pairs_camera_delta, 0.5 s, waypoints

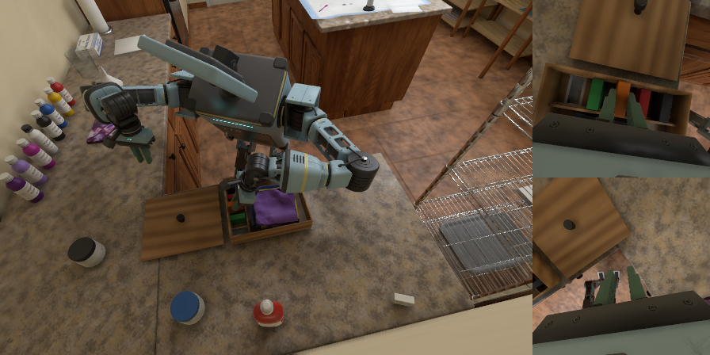R -426 -64 890, 0 69 72, -99 -12 12, 22. L -112 94 907, -42 59 69, -18 -80 57, 19. Base. Camera 1763, -5 -57 -82

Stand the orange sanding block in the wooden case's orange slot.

R: position x=+0 y=+0 z=+0 | L: position x=+1 y=+7 z=+11 grip=-4 | base forward=+0 left=+0 turn_left=+0.0
